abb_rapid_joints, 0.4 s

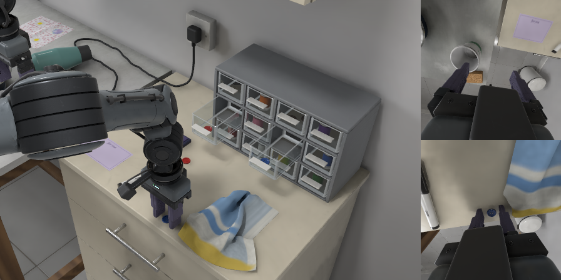R joints -47 126 19 105 -53 15 130, 444 -442 812, 0 0 -100, 0 -100 0, 36. L joints 131 4 -109 105 -63 35 -167, 390 -40 985, 0 0 -100, 0 -100 0, 94. Torso joints 290. Camera -20 -929 1608, 59 48 -66, 65 -76 3
T_ROB_R: MoveAbsJ [-46.6,126.0,19.4,104.7,-52.5,15.3,130.5], vmax, fine, tool0;
T_ROB_R: g_MoveTo 35.9;
T_ROB_L: MoveAbsJ [130.6,3.6,-109.5,104.8,-62.9,35.0,-167.3], vmax, fine, tool0;
T_ROB_L: g_MoveTo 94.0;
Set_torso [289.9];

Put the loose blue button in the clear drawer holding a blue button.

T_ROB_R: MoveAbsJ [-47.0,126.0,19.4,104.7,-52.3,15.1,130.5], vmax, fine, tool0;
T_ROB_R: g_MoveTo 0.0;
T_ROB_L: MoveAbsJ [130.7,3.6,-109.4,104.9,-62.9,35.1,-167.2], vmax, fine, tool0;
